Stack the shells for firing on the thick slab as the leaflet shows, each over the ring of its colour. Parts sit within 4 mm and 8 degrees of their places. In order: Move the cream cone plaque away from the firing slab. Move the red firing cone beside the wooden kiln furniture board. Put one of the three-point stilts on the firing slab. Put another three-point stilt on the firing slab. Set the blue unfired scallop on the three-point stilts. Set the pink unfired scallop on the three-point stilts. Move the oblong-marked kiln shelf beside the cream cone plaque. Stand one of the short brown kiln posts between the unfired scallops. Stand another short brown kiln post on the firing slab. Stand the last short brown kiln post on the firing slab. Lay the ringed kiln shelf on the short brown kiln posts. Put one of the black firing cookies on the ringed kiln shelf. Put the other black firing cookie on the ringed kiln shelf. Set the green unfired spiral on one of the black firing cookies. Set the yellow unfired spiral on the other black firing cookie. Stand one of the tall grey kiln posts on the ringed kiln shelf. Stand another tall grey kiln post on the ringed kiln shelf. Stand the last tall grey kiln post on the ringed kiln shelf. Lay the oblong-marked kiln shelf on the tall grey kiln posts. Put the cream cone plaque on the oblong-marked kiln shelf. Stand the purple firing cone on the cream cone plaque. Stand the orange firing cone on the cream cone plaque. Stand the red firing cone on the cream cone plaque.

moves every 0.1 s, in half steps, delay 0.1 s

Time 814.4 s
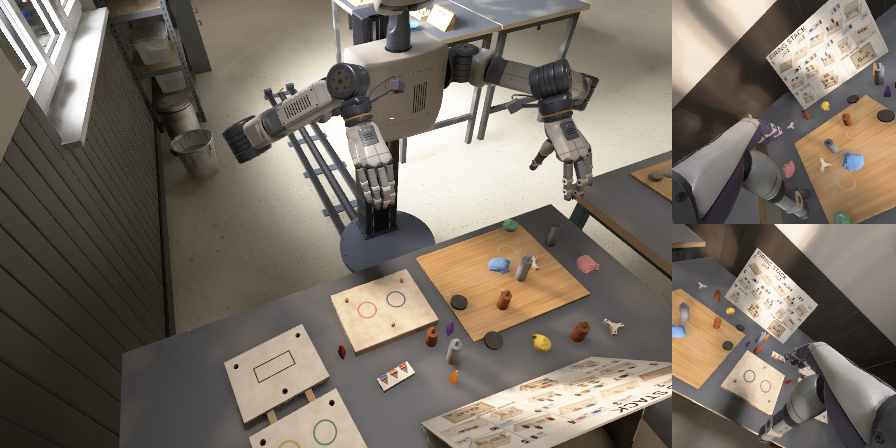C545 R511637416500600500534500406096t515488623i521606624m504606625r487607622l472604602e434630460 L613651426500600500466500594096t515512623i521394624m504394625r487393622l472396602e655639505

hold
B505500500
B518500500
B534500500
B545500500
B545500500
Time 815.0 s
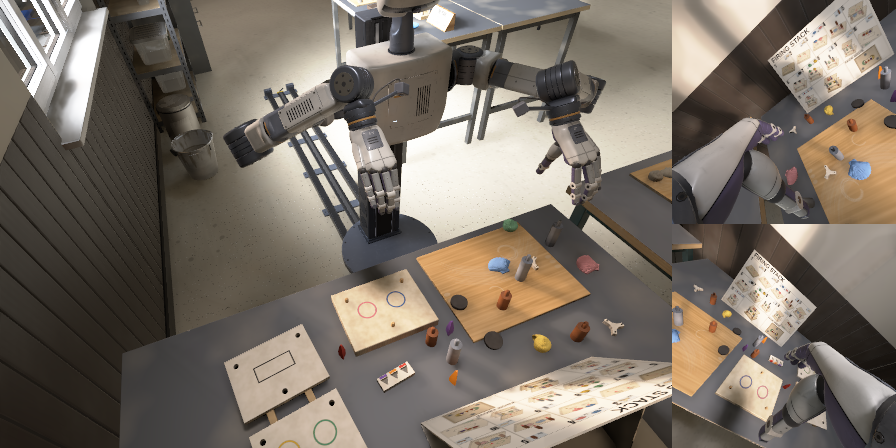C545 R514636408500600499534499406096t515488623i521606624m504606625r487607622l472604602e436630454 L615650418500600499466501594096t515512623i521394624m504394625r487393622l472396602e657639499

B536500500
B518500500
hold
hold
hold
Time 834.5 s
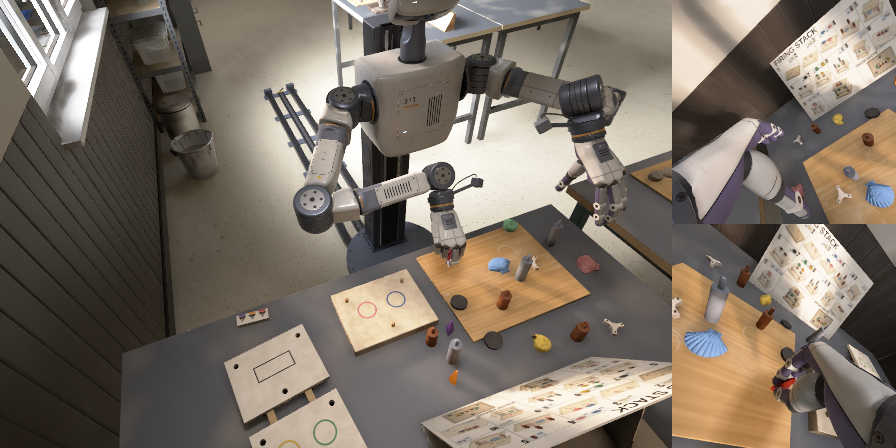C545 R560705416501600493516493402000t515539624i524552626m506555625r490543556l478542551e473662426 L620651406500600500466500594096t515512623i521394624m504394625r487393622l472396602e662639485

hold
R500500500
hold
R500500500
R500506500502504499500
R501512502502506499500
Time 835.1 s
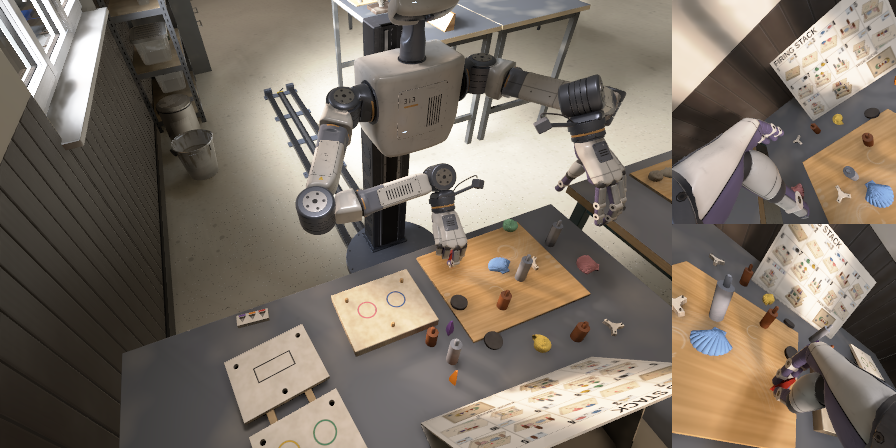C545 R560706416501600493516493402000t515539624i524552626m506555625r490543556l478542551e474663426 L620651406500600500466500594096t515512623i521394624m504394625r487393622l472396602e662639485

R503518501
R500520500
R500514500
R500506500t502508497i498495498m500496498
Rt501503499i499498499m500499499
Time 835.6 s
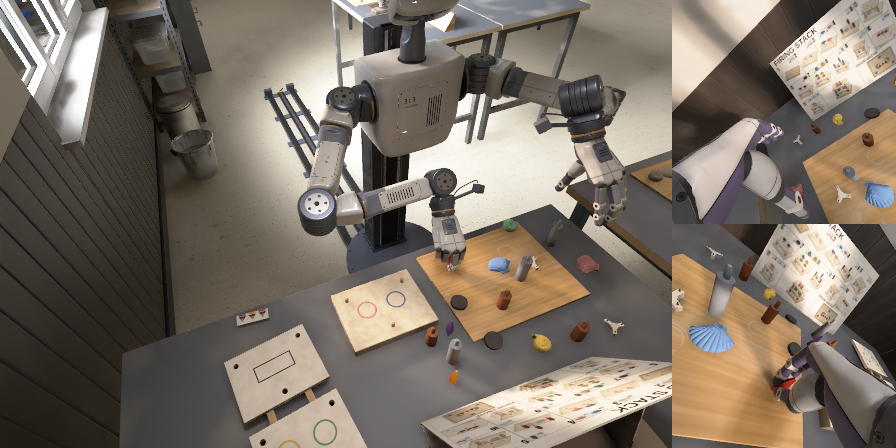C545 R561709416501600494513493401000t515539624i524552626m506555625r490543556l478542551e475665427 L620651406500600500466500594096t515512623i521394624m504394625r487393622l472396602e662639485

Rt500499500i500501500m500501500
Rt500497500i500503500m500504500
Rt500495500i500505500m500505500
Rt500491500i501512499m500509500r500498504l500498504
Rt500494500i500512499m500509500r500499504l500499503
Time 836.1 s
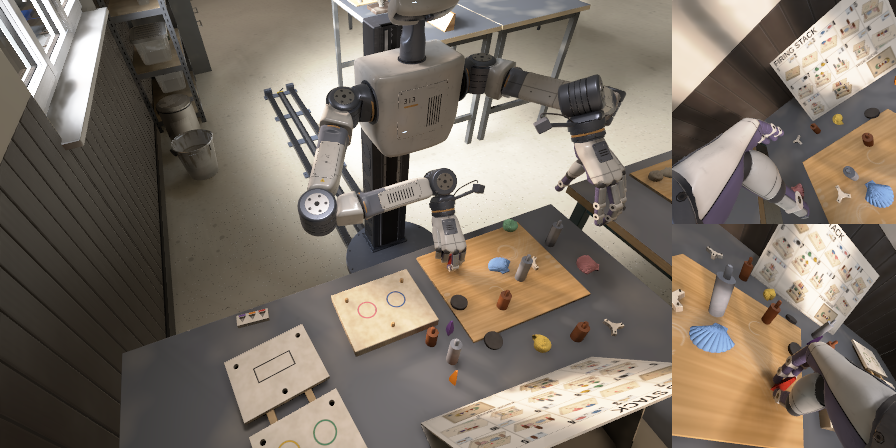C545 R561709416501600493513493401008t515535624i524556626m506559625r490543556l478542551e475665427 L620651406500600500466500594096t515512623i521394624m504394625r487393622l472396602e662639485

Rt500497500i499507500m501504500r500498507l501498506
Ri499501500m501500500l500500503
Rr500500504l500500503
Ri500498500r500500502l500500502
Rr500500502
Rr500500502
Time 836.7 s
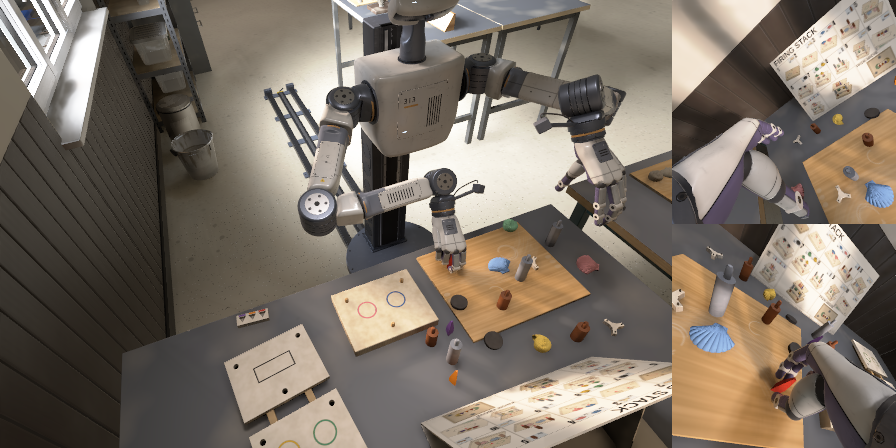C545 R561709416501600493513493401019t515530624i524564625m507564625r490541564l478540558e475665427 L620651406500600500466500594096t515512623i521394624m504394625r487393622l472396602e662639485

Rr500500502l501500501
hold
Li501500500r500508501l500501501
Rl500499501 Li502500500m501500500r500538496l502520507
Lm502500500r502563471l505552499
Li502500500r502555450l507563472
Lr502530454l505543453
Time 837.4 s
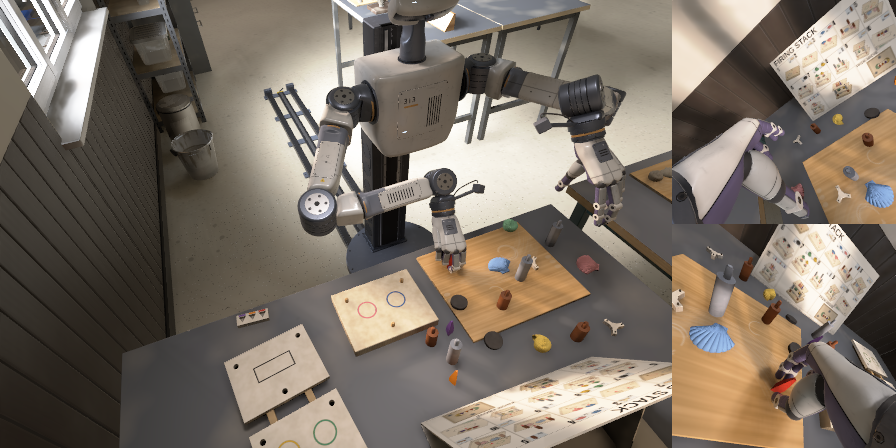C545 R561709416501600493513493401018t515530624i524563625m507564625r490541566l478539560e475665427 L620651406500600500466500594096t515512623i523394624m505394625r488445608l474432608e662639485

Lr501507474l502516460
Lr501501493l500501483
Lr501500498l501500497
R497490499 L499510503t500489501i500515501m500512500r500499495l501500496
R497468499 L498528505t500488501
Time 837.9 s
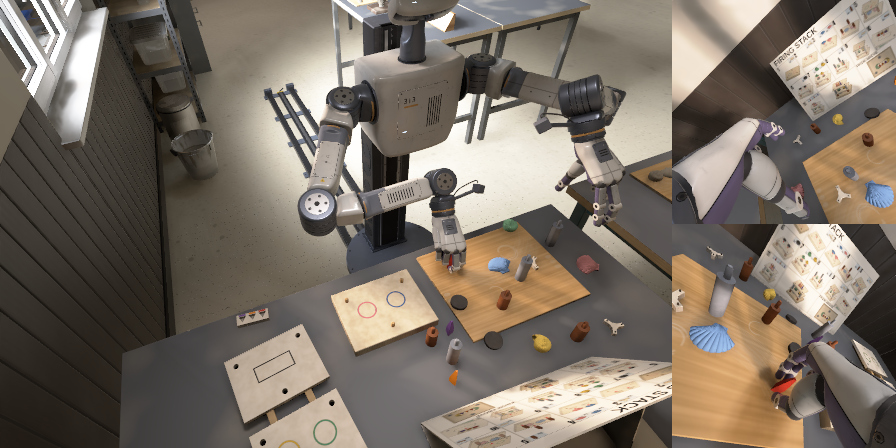C545 R561709416501600494513493401018t515530624i524563625m507564625r490541566l478539560e475665427 L620651406500600500466500594096t515512623i524395624m506394625r490461571l479462563e662639485

R488442493e490446489 L495556509t500487501i500513500m500512500
R471420485e476428491 L493582512t500488500i500510500m500512500
R448414474501500502500 L491604518500502500500t500487500i500512500m500512500
R426424464503500501500 L490610520t500488500i500512500m500512500
R411436456503500501500 L489612519500502500500t500489500i500504500m500511500
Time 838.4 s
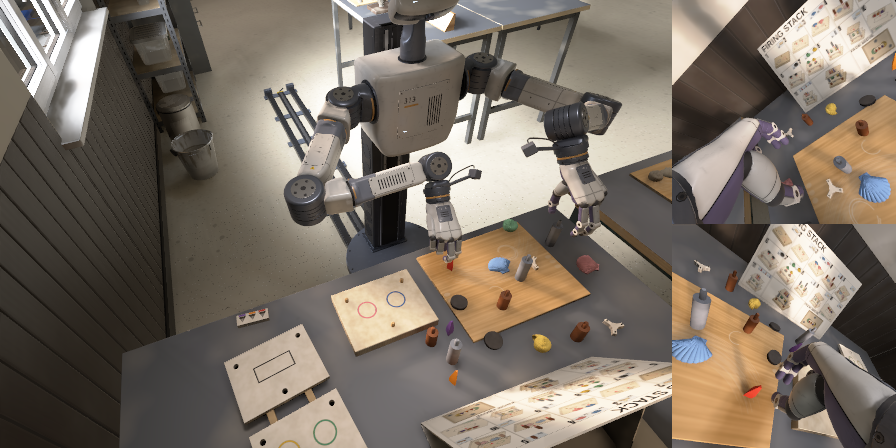C545 R553693413501600494513494401018t515530624i524563625m507564625r490541566l478539560e469653425 L618670409500600500467500594060t515491624i524418626m506415625r490460566l479461559e664648488

R403446453 L489614519500502500500t500496500i500504500m500505500
R400452452503500501500 L491612518t500497500m500505500e506550526
R400454452 L492608515t500501500i500501500m500501500e505544524
R399454450 L493592512t500492499i500504499m500505499r500500499l500499499
R402454451502500499500 L494568507t500498500i500501500m500501500r500499500l500499500
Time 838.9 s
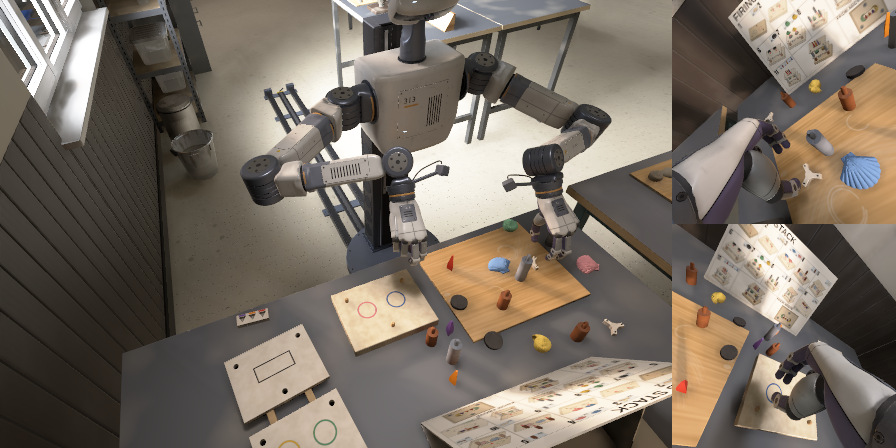C545 R529680401500600496513496401018t515530624i524563625m507564625r490541566l478539560e445645437 L616697413500600500468500595046t515485624i524423626m506423625r490460566l479461559e666662495

R402454451503500501500 L497540504t500492499i500505499m500504499r500500499
R400454452 L500518500t500502500i500499500m501499500r500500501l500500501
R400454452 Li500499500
R399454450502500499500
R402454451
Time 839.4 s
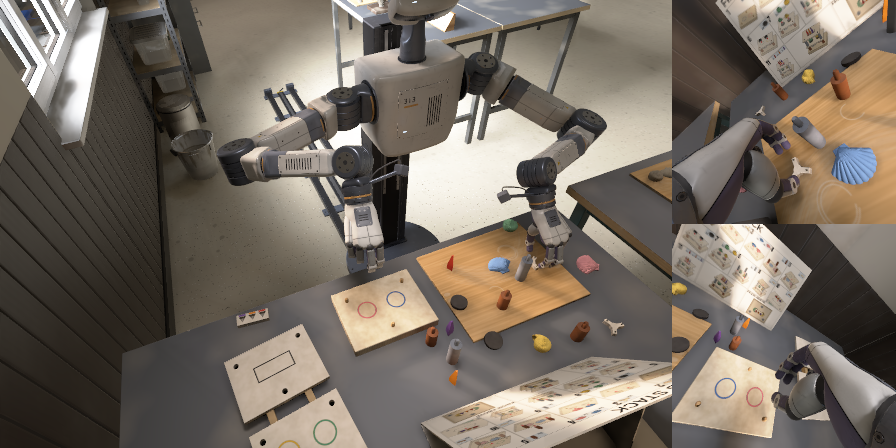C545 R503668389500600497513497401018t515530624i524563625m507564625r490541566l478539560e428640451 L615705414500600500468500595041t515481624i524425625m507425625r490460566l479461560e666667497

R399454450503502501500
R399454450
R399454450503500501500
R403454453
R405456454
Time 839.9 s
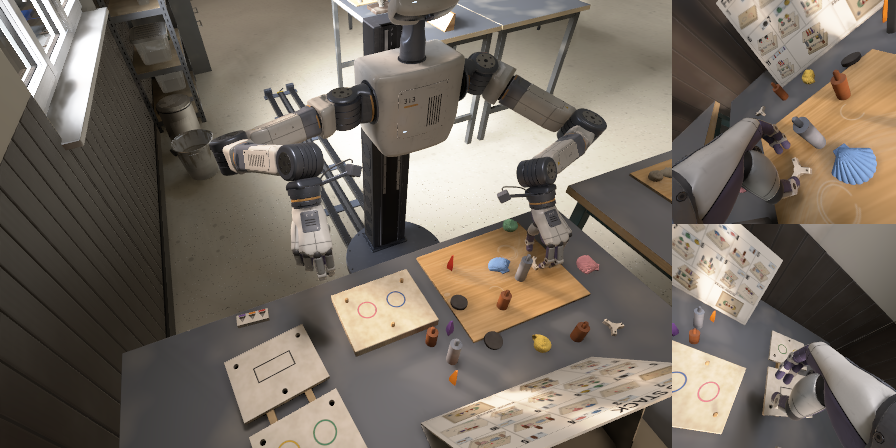C545 R478656377500600500513500401018t515530624i524563625m507564625r490541566l478539560e423638459 L616705414500600500468500595043t515482624i524425625m507425625r490460567l478461560e666667497

R419464461501500502500
R439472469
R463482482
R485492492
hold
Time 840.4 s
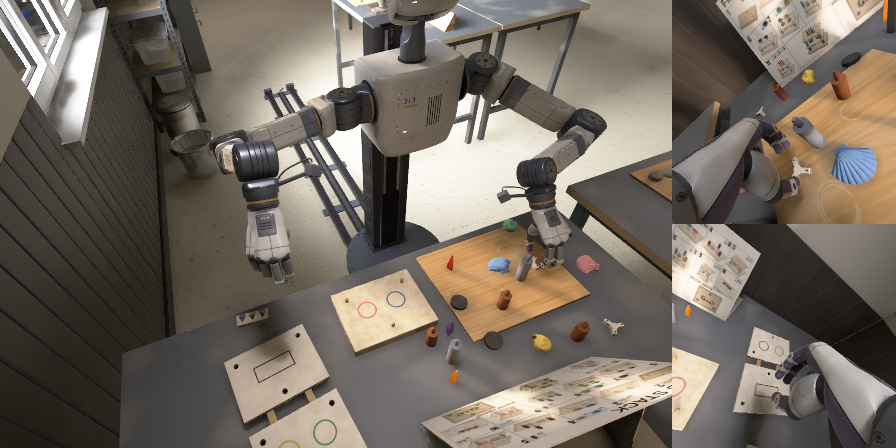C545 R462649369500600500513500401018t515530624i524563625m507564625r490541566l478539560e423637459 L615705414500600500468500595043t515482624i524425625m507425625r490460567l478461560e666667497

hold
hold
L500516500500502500500
L500530500
L501538502
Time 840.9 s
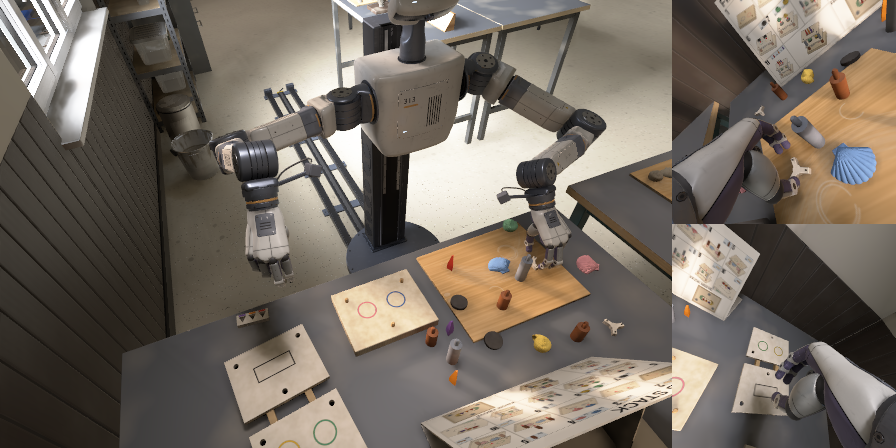C545 R462649369500600500513500401018t515530624i524563625m507564625r490541566l478539560e423637458 L615707414500600500469500595043t515482624i524425625m507425625r490460567l478461560e666667497

L501534502
L500522500
hold
hold
Lt500495500i500505500m500505500
Lt500489500i500511500m500511500
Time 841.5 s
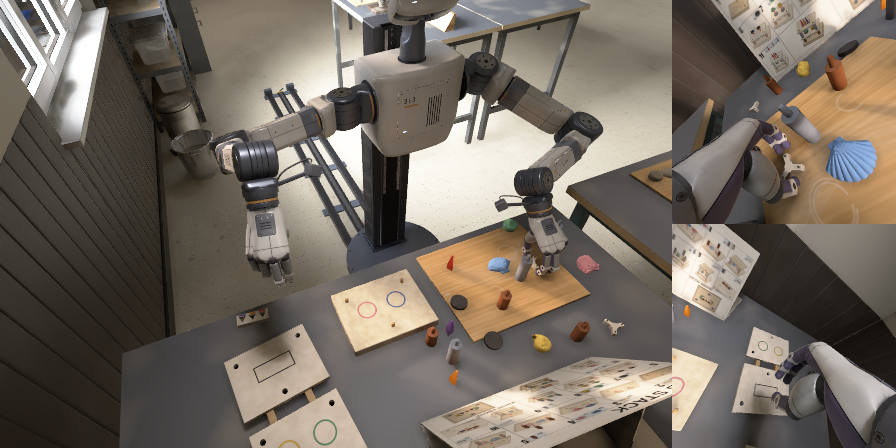C545 R462649369500600500513500401018t515530624i524563625m507564625r490541566l478539560e423637458 L616712414500600500469500595043t515482624i524425625m507425625r490460567l478461560e665670498

Lt500489500i500511500m500511500
Lt500490500i500507500m500506500
Lt500498500i499500500m499500500r500500499l500500499
Lt501494498i499501499m499502499r500500497l500500497
L500502500i499502499l501500497
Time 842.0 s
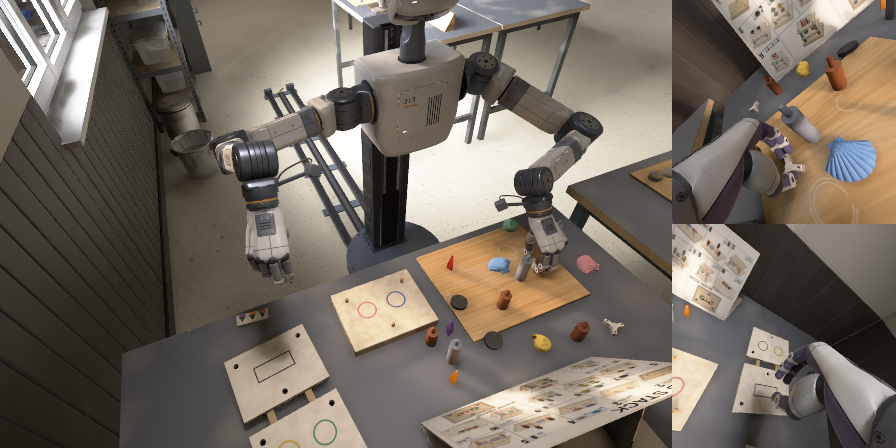C545 R462649369500600500513500401018t515530624i524563625m507564625r490541566l478539560e423637458 L616712414500600500469500595026t515474625i524434626m507433626r490460566l478461560e665670498

Lt501492498i500506499m500506498r500500497
Lt500492499r500500497l501499498
Ll501499498
Lr500500497l500500498
Li499503499r500500497l500500498
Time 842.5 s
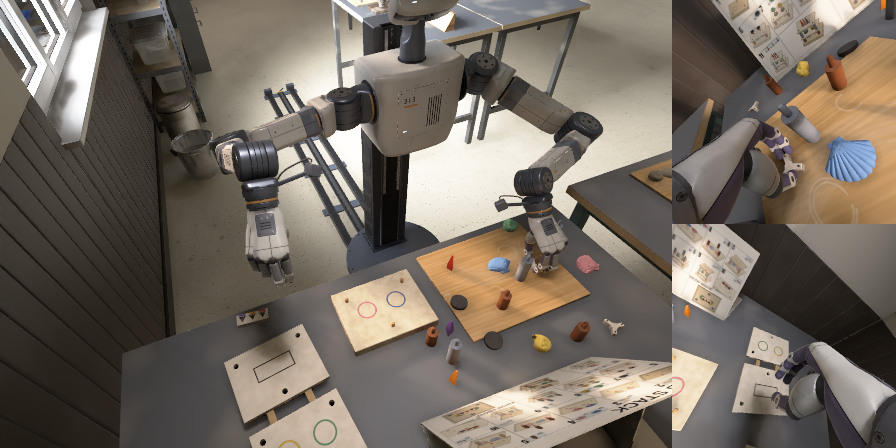C545 R462649369500600500513500401018t515530624i524563625m507564625r490541566l478539560e423637458 L615712414500600500469500595023t515473624i524435625m506434625r490460562l479460555e665670498

L500492500
L500478500r500499497l500499498
L500454500
L500432500e506464488
L500412500t499492498r500499498l500499498
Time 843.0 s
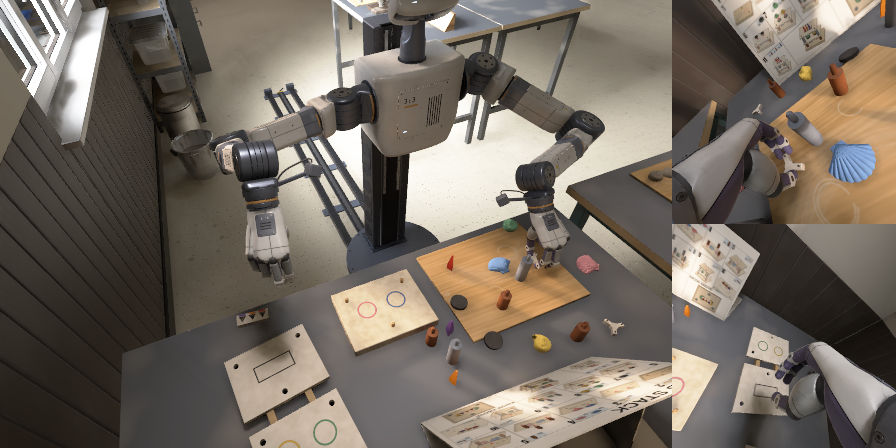C545 R462649369500600500513500401018t515530624i524563625m507564625r490541566l478539560e423637458 L615706414500600500469500595023t515473624i524435625m506434625r490459558l478459553e666669498

L500404500
L500406500
L500410500r499498499
L500424500
L499444498
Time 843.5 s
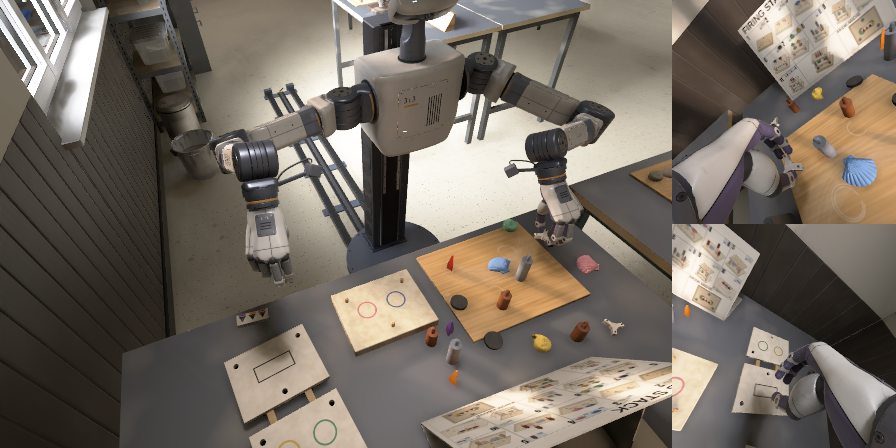C545 R462649369500600500513500401018t515530624i524563625m507564625r490541566l478539560e423637458 L615683414500600500469500595023t515473624i524435625m506434625r490458556l478458551e667658494

L502468499
R500500500 L502486499
hold
hold
B500500499
B500500493
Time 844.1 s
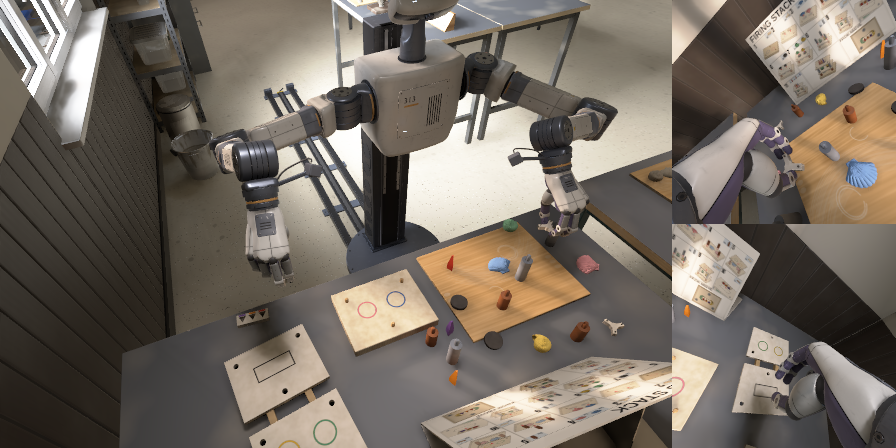C545 R462649369500600500513500401018t515530624i524563625m507564625r490541566l478539560e423637459 L616677414500600500469500595023t515473624i524435625m506434625r490457556l478458551e666655492

B500500481
B500500466
B500500453
B500500442
B500500433
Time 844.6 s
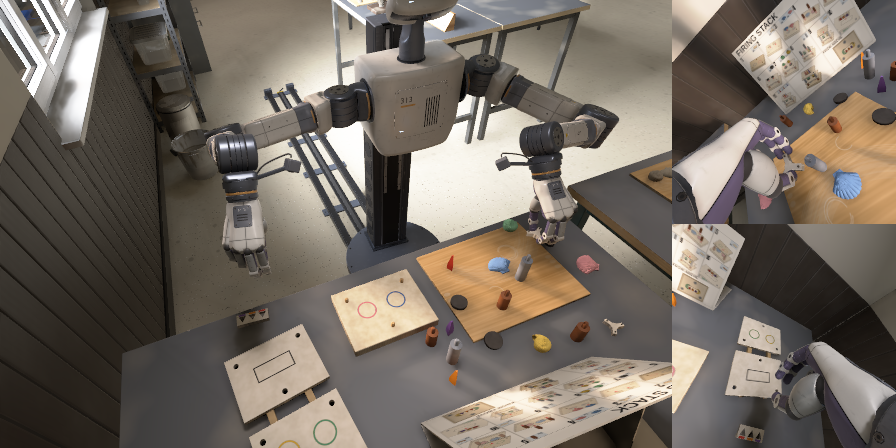C545 R447649377499600500504500400018t515530624i524563625m507564625r490541566l478539560e416637470 L604678408500600500477500597023t515473624i524435625m506434625r490457556l478458551e661655481

B501500427
B501500424
B500500425
B500500428
B500500434
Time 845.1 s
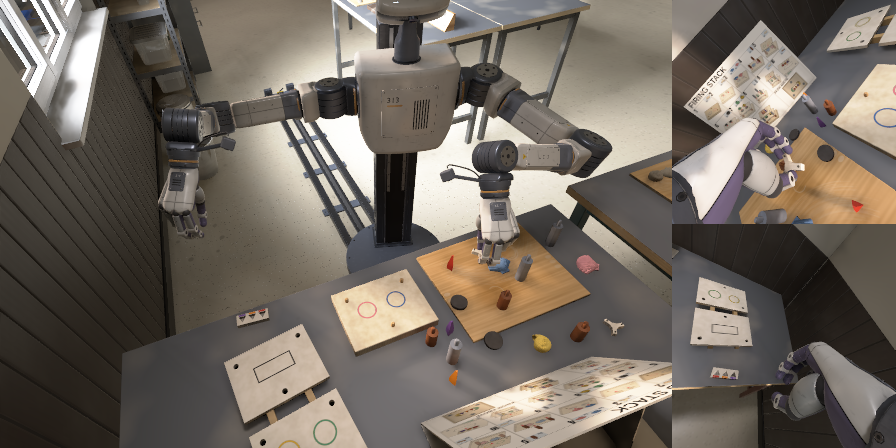C545 R407649407500600500478500402018t515530624i524563625m507564625r490541566l478539560e402637505 L567678396500600500504500600023t515473624i524435625m506434625r490457556l478458551e641655451

B500500442
B500500452
L500500500 B501500465
B501500479
hold
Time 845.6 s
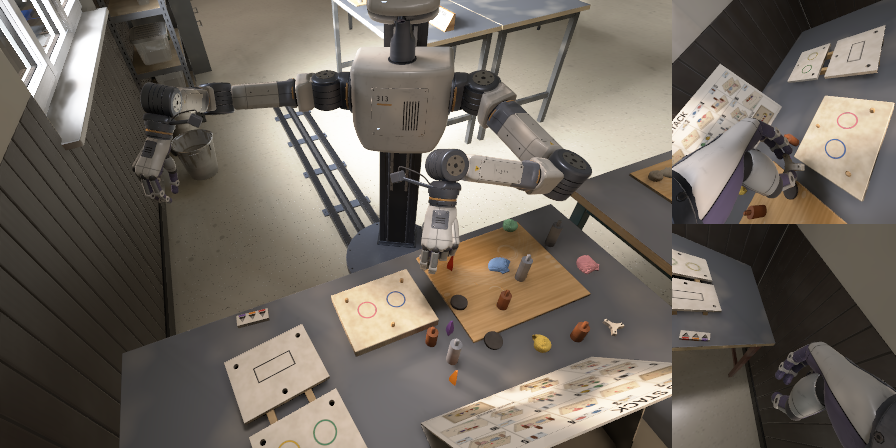C545 R383649437500600500459500409018t515530624i524563625m507564625r490541566l478539560e397637533 L537677394500600500524500597023t515473624i524435625m506434625r490457556l478458551e621655433

hold
hold
hold
hold
L487508495500494500500
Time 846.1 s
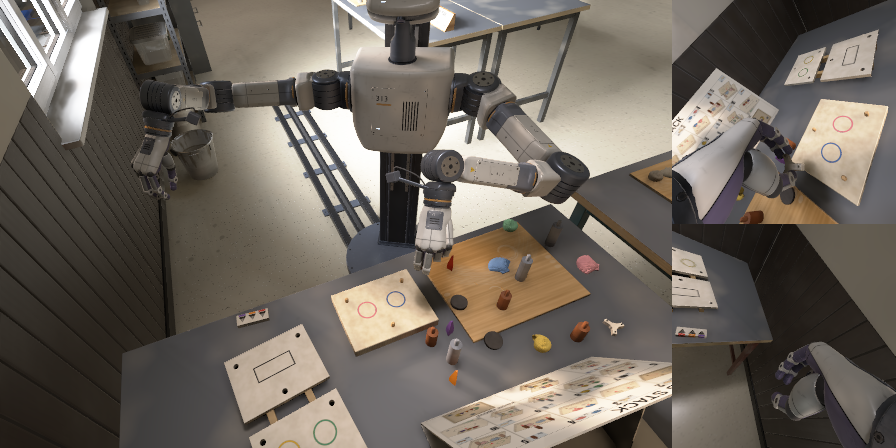C545 R382649439500600500458500409018t515530624i524563625m507564625r490541566l478539560e397637535 L535677393500600500525500597023t515473624i524435625m506434625r490457556l478458551e620655432

L472520491500486500500
L450536484500474500500
L436544477500466500500
L424552474500462500500
L419554474500460500500
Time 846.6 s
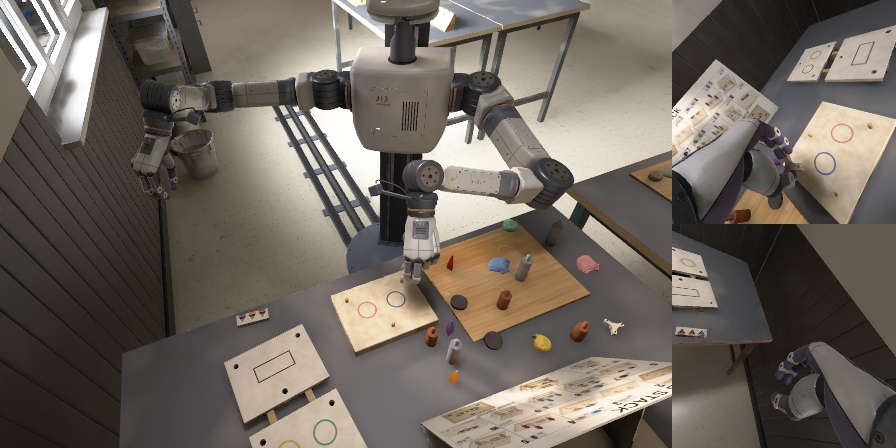C545 R382649439500600500458500409018t515530624i524563625m507564625r490541566l478539560e397637535 L527683391500600500510500600023t515473624i524435625m506434625r490457556l478458551e609657429

L419556474500456500500
L422556475497454499500
L431558480497460499500e394510510
L443556483498470501500
L463546487500484500500
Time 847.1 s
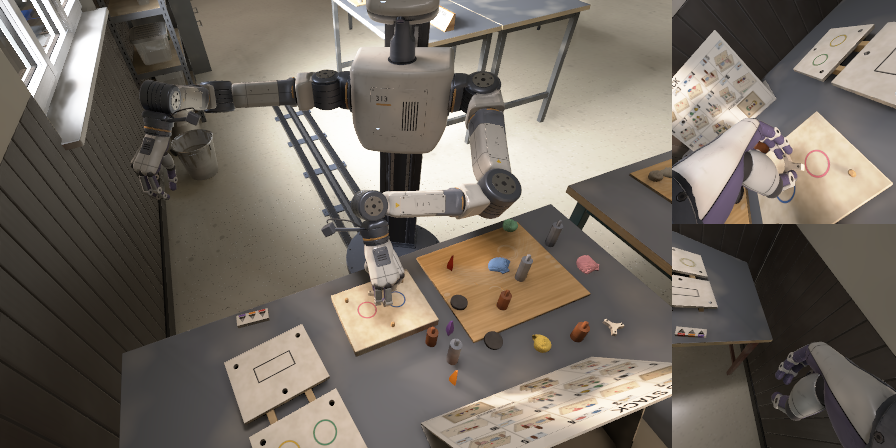C545 R381649439500600500458500409018t515530624i524563625m507564625r490541566l478539560e397637535 L507698385500600500473500596023t515473624i524435625m506434625r490457556l478458551e580662429

L479538492
L492522497
R500500500
hold
hold
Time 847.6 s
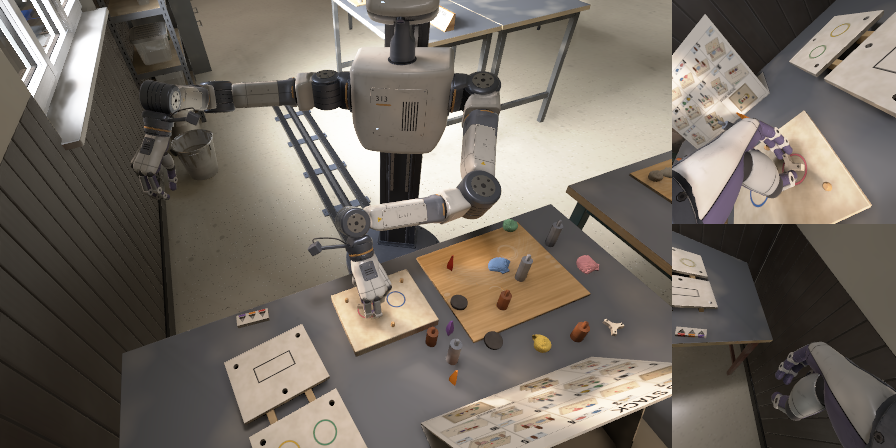C545 R382649439500600500458500409018t515530624i524563625m507564625r490541566l478539560e397637535 L502706383500600500466500594023t515473624i524435625m506434625r490457556l478458551e572664432

hold
hold
L502500499
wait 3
L502502499501502502500
L504504498502504504500
L504510498
L502512499501502502500
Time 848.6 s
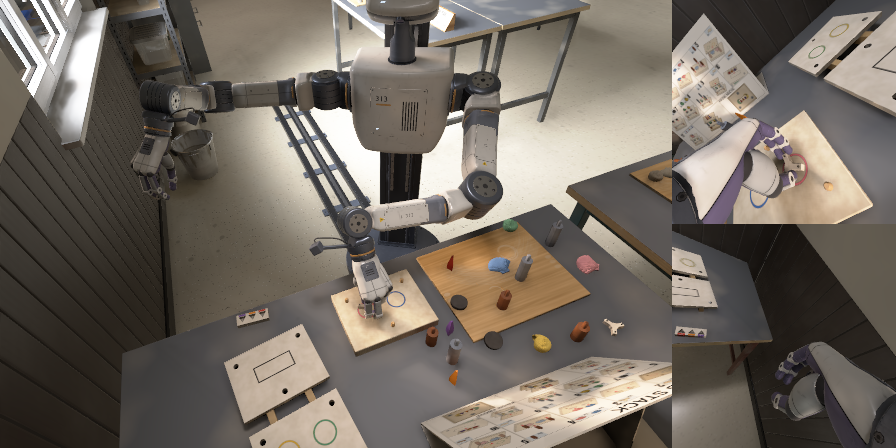C545 R381649439500600500458500409018t515530624i524563625m507564625r490541566l478539560e397637535 L502706382499600501468499595023t515473624i524435625m506434625r490457556l478458551e574664431

L500510500
Lt501493498m500503499
Lt500498500i500501500m500501500
Lt500501500i500499500m500499500
Lt500503500i500497500m500497500
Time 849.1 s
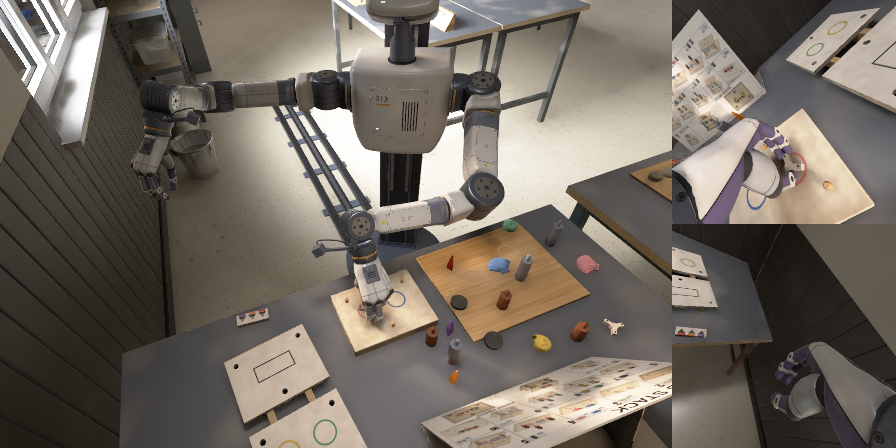C545 R381649439500600500458500409018t515530624i524563625m507564625r490541566l478539560e397637535 L502708382498600501469498595024t515473624i524435625m506434625r490457556l478458551e575665432

Lt500505500i500495500m500495500
Lt500509500i500490500m500490500r500502504l500502504
Lt500507500i500492500m500493500r500501504l500501503
Lt500504500m500496500r500502507l501502506
hold
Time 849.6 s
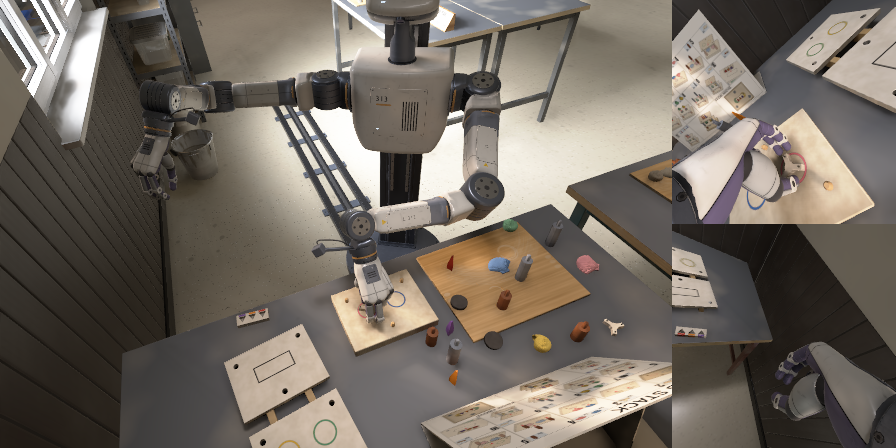C545 R381649439500600500458500409018t515530624i524563625m507564625r490541566l478539560e397637535 L502708382498600501469498595041t515481625i524426625m506425625r490459559l478460553e575665432

Lr500500504l500500503
Lr500500502l500500502
Lr500500502l500500502
Ll501501502
Lr500500502l501500501
Ll501500501
hold
L503490501
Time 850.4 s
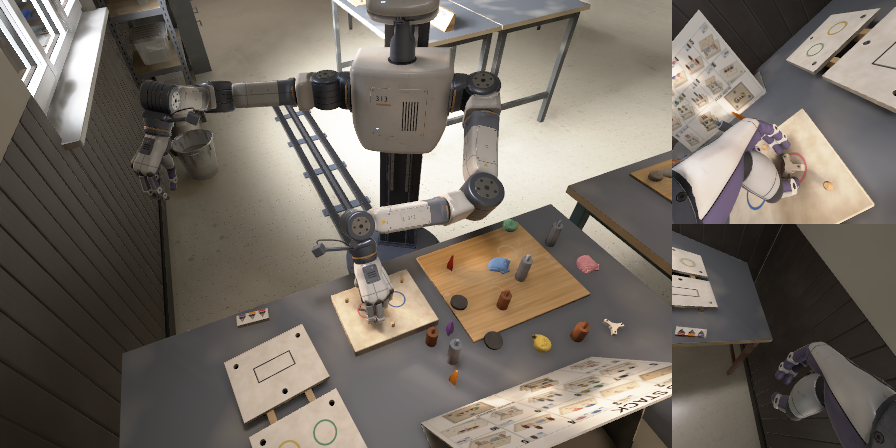C545 R381649439500600500458500409018t515530624i524563625m507564625r490541566l478539560e397637535 L502708382498600501469498595043t515482625i524424625m506424625r490459566l479461559e575665432

L504472500r500501500
L525456497500502500500
L558450492
L588460489500508500500e591486486
L605474488500518500500e616490492
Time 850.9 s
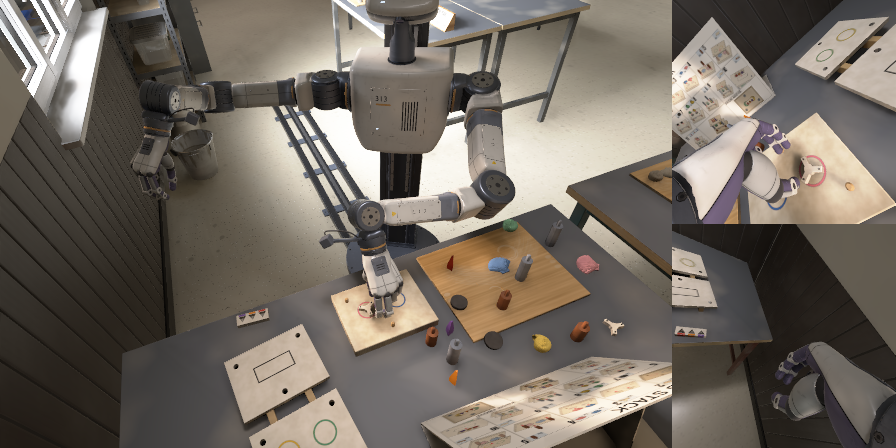C545 R381649439500600500458500409018t515530624i524563625m507564625r490541566l478539560e397637535 L510699381498600501470499595043t515482625i524424625m506424625r490460566l479461560e580663430

L613488486500522500500e624496501
L616494487500520500500e622500511
L614496488502518499500e615498519
L613496486502516499500e612496527
L613496486500516500500e608492533
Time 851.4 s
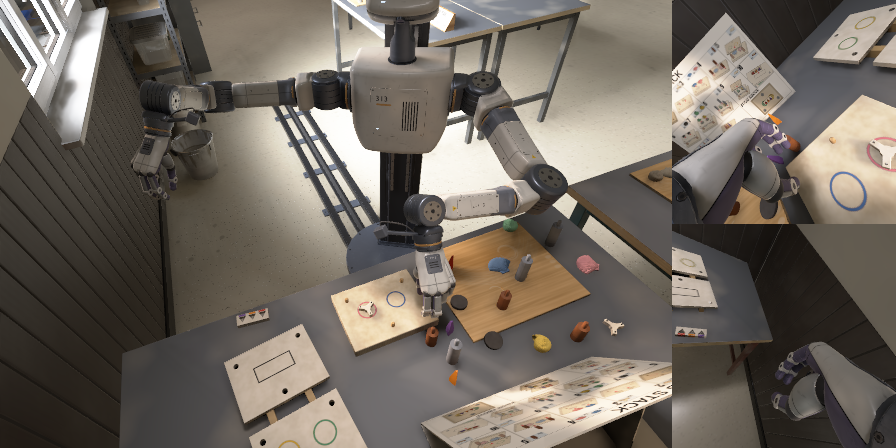C545 R381649439500600500458500409018t515530624i524563625m507564625r490541566l478539560e397637535 L538696378499600501486499599043t515482625i524424625m506424625r490460566l479461560e610662431

L616496487500516500500
L616494487499516498500
L614496488500516500500
L611496487500516500500
L613496486500516500500
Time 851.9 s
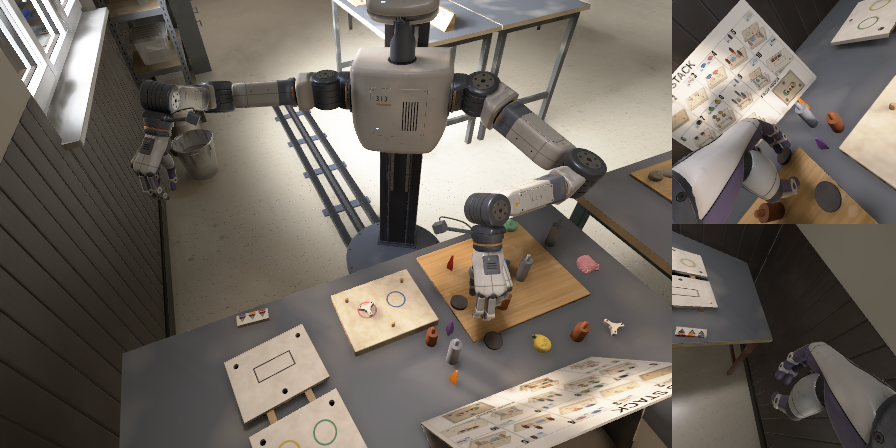C545 R381649439500600500458500409018t515530624i524563625m507564625r490541566l478539560e397637535 L567695375499600501500499600043t515482625i524424625m506424625r490460566l479461560e636660441

L613494486500516500500e576476557
L613494486500516500500e569472558
L614496488500516500500
L614496488500516500500
L611496487500516500500
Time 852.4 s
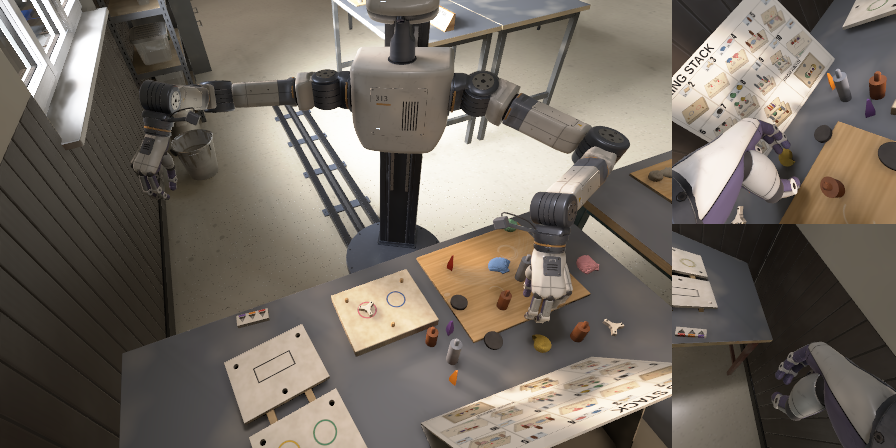C545 R381649439500600500458500409018t515530624i524563625m507564625r490541566l478539560e397637535 L596694371500600501515499599043t515482625i524424625m506424625r490460566l479461560e654654455

L613496486498516501500
L616496487498516501500
L614496488499516498500
L613498486499518498500
L611508487500522500500
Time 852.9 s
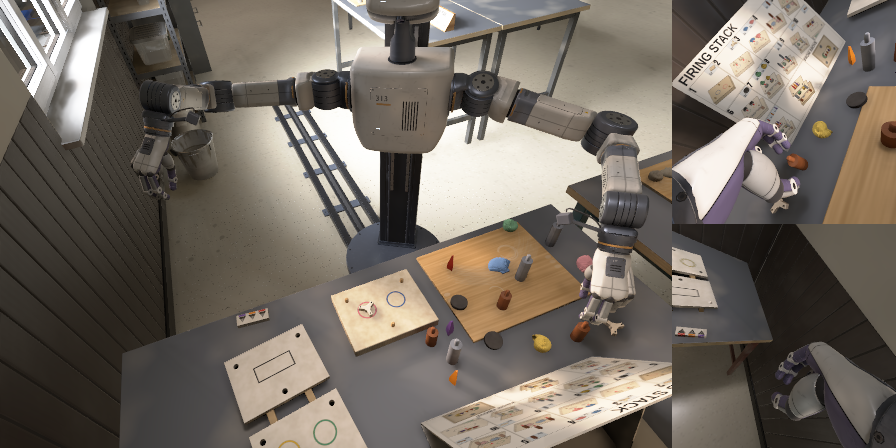C545 R382649439500600500458500409018t515530624i524563625m507564625r490541566l478539560e397637535 L624693368500600500529500596043t515482625i524424625m506424625r490460566l479461560e663650466

L599528489500518500500
L582554490
L553568495499504498500
L525560497
L508540498e499504503
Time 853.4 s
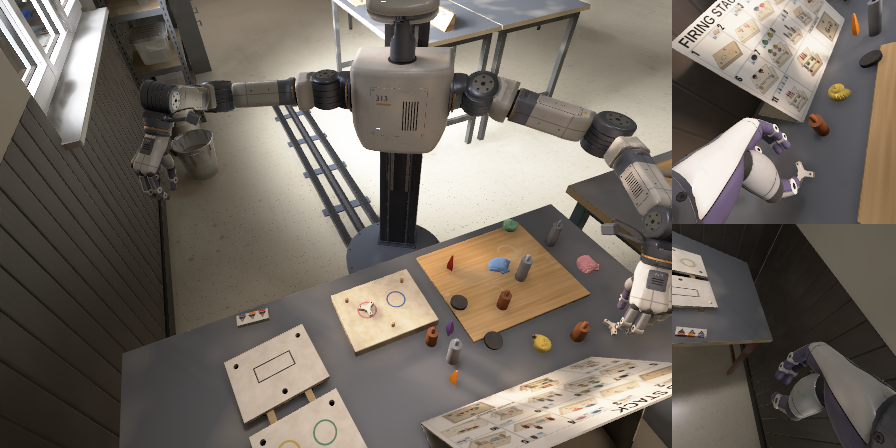C545 R382649439500600500458500409018t515530624i524563625m507564625r490541566l478539560e397637535 L645703365500600500538500592043t515482625i524424625m506424625r490460566l479461560e664652468

L500518500
hold
hold
L500516500
L500530500
L500538500
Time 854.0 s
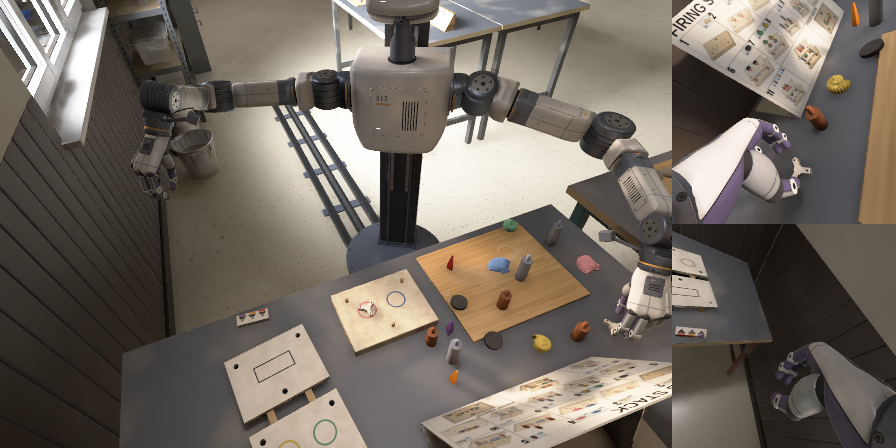C545 R381649439500600500458500409018t515530624i524563625m507564625r490541566l478539560e397637535 L645708365500600500538500592043t515482625i524424625m506424625r490460566l479461560e664653468

L500534500
L498522501
L498508501
hold
Lt500494500i500506500m500506500
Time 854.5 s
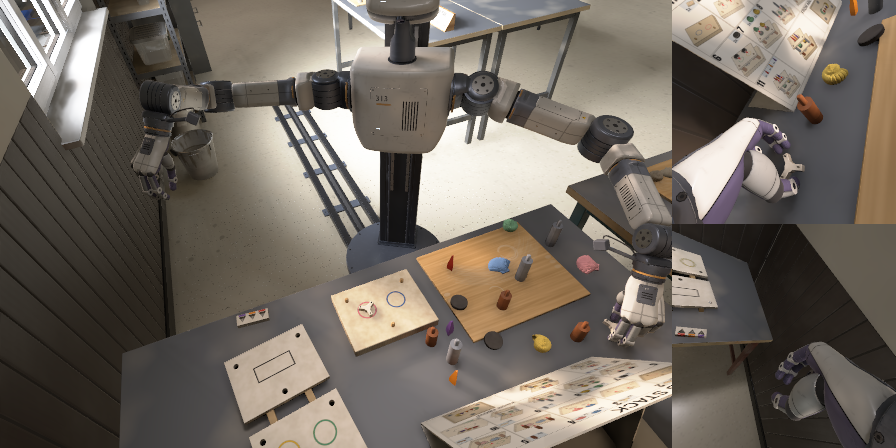C545 R381649439500600500458500409018t515530624i524563625m507564625r490541566l478539560e397637535 L645715365500600500538500592043t515482625i524424625m506424625r490460566l479461560e663655467

Lt500487500i500512500m500512500
Li500512500m500512500
Lt500498500i500501500m500501500
Lt501495498i499501499m500501499r500499498l500500498
Lt501492497i499502499m500502498r500500497
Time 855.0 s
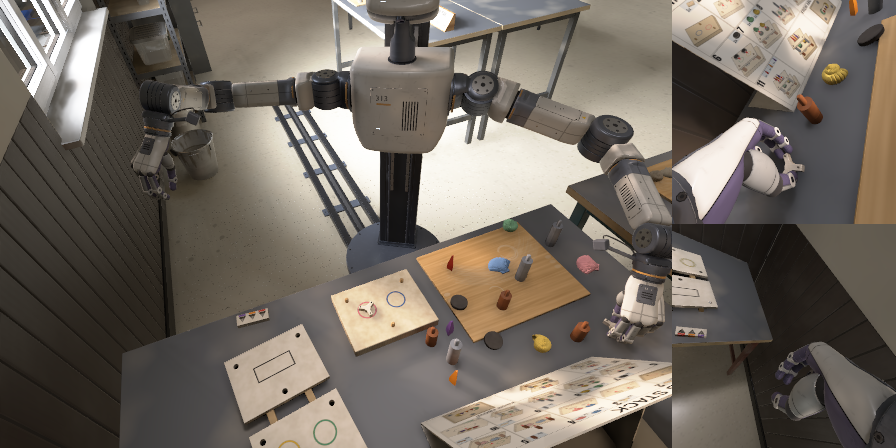C545 R381649439500600500458500409018t515530624i524563625m507564625r490541566l478539560e397637535 L645714365500600500538500592027t514474625i524433626m506433626r490460566l479461560e664655467

Lt501492498l501500497
Li499505499m500504499r500500497
Lr500500497l501499497
hold
Lr500500497l500500498
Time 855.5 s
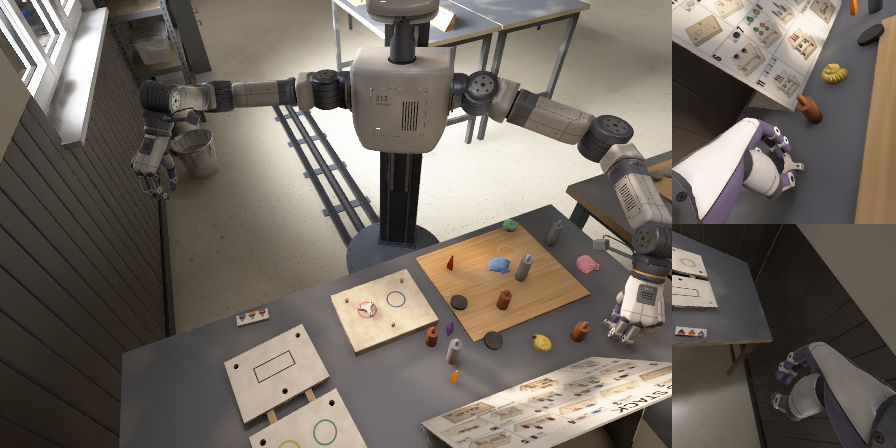C545 R381649439500600500458500409018t515530624i524563625m507564625r490541566l478539560e397637535 L645714365500600500538500592024t515472624i524433625m506434625r490460562l479460556e664655467

Ll500500498
L500490500
L500470500r500499497l500499498
L494442501
L482416504
L458412509500498500500t500493499r500499499l500499498
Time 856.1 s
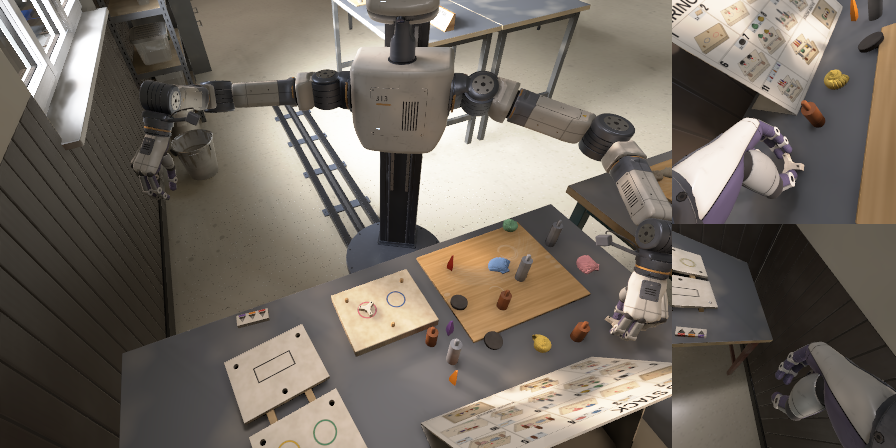C545 R382649439500600500458500409018t515530624i524563625m507564625r490541566l478539560e397637535 L644709365500600500538500592024t515472624i524433625m506434625r490459558l478459553e664653468

L429424514500490500500
L404450517500482500500
L391474518502478499500i500504499r499499499
L386490521500478500500e489500481
L384496522501480502500
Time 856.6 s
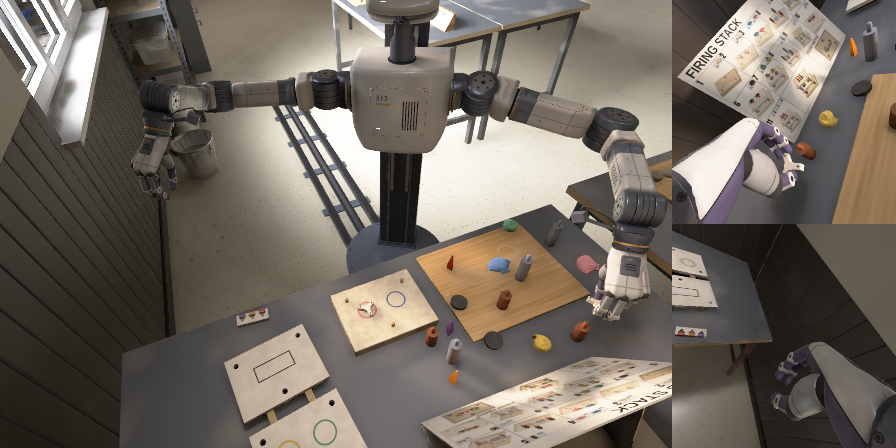C545 R381649439500600500458500409018t515530624i524563625m507564625r490541566l478539560e397637535 L626693369501600500529500596024t515472624i524433625m506434625r490458557l478458551e665650468

L386498521501480502500
L383498520501480502500
L383498520500480500500
L384498522500480500500
L384498522502480499500e442516439
